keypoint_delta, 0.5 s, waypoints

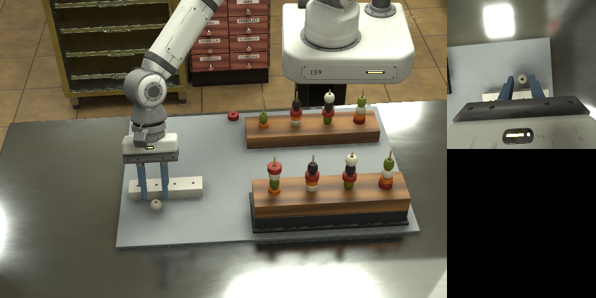R -182 973 995, 2 93 -37, -100 0 -4, 33. Camera 1930, -3 65 76, 100 4 0

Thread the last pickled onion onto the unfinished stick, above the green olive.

R500530500
